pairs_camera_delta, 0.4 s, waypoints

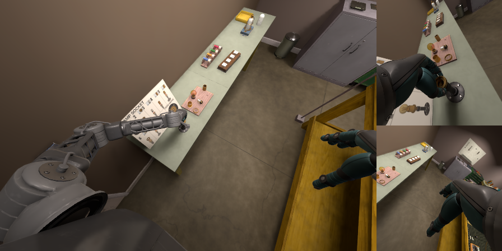R 300 75 275, 0 43 91, 57 -74 35, 96, tips 15 -12 123, 21 106 124, 4 106 125, -13 107 122. L -36 -33 865, 0 43 90, -28 87 -41, 32, tips 15 -22 124, 23 -69 126, 6 -69 125, -10 -43 56. Base. Camera 1748, 0 -42 -91

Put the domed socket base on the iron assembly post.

R: position x=+0 y=+0 z=+1 | L: position x=+5 y=-1 z=-2 rotation rx=+0.0 ry=+17.4 rz=+36.6 grip=-15 thumb thumb_x=+2 thumb_y=-22 thumb_z=-5 index index_x=-1 index_y=+11 index_z=-3 middle middle_x=+0 middle_y=+10 middle_z=-3 ring ring_x=+0 ring_y=+1 ring_z=+0 | base forward=+1 left=+0 turn_left=+0.0
